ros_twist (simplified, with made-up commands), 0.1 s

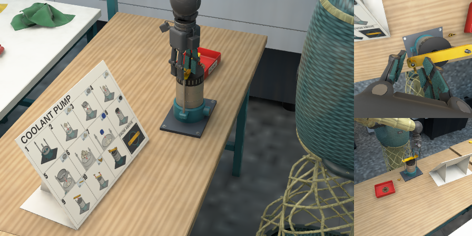R 544 0 229, 0 -1 -100, -50 -86 0, 44. Camera 122 1357 1131, 25 -75 -61, -95 -31 0

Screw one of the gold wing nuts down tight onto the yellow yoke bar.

twist: {linear: {x: 0.000, y: 0.000, z: 0.000}, angular: {x: 0.00, y: 0.00, z: 0.00}}
gripper: {position: 0.044}
